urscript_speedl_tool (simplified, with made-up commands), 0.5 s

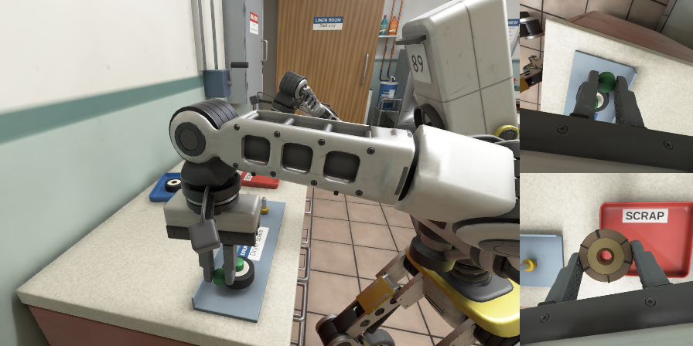R 12 273 728, -38 93 -1, -1 0 100, 57. L -58 285 270, 0 100 0, -99 0 14, 20. Base. Camera 389, 0 43 90, 100 0 0

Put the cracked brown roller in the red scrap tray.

right: speedl(in_tool([-0.058, 0.100, 0.144, -0.10, -0.01, 0.25]), a=5)
right: rq_move(146)
left: speedl(in_tool([0.000, 0.000, 0.000, 0.00, 0.00, 0.00]), a=5)
left: rq_move(255)
set_base([0.000, 0.000, 0.000])
